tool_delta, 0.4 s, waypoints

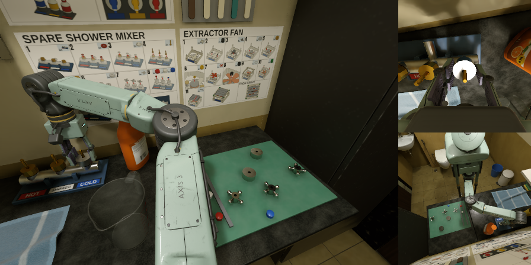R -390 396 434, 0 100 0, 98 0 19, 45. Base. Head -13 34. Camera 488, 0 57 82, 100 0 0

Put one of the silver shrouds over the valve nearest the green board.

R500500503500500500513 B500500500 E501500
